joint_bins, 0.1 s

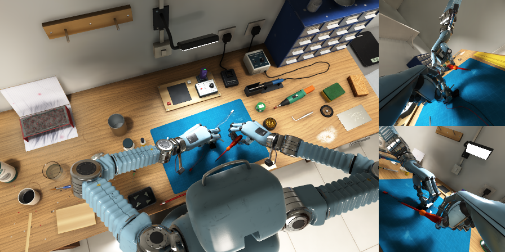R joints -33 90 4 135 43 -15 44, 362 -250 67, -8 19 -98, 93 38 0, 15, tips 16 73 126, 26 103 127, 7 104 127, -10 64 57, -22 62 51. L joints 69 44 -91 109 -5 -7 69, 405 -141 37, 5 -30 -95, -17 94 -31, 17, tips 15 -72 127, 27 -105 127, 7 -106 127, -9 -61 60, -22 -62 52. Torso joints 327. Camera 100 156 1187, 32 -19 -93, -34 -94 8

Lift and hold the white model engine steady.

128 128 128 128 128 128 128 1 128 128 128 128 128 128 128 128 128 128 128 128 128 128 128 128 128 128 128 128 128 128 5 128 128 128 128 128 128 128 128 128 128 128 128 128 128 128 128
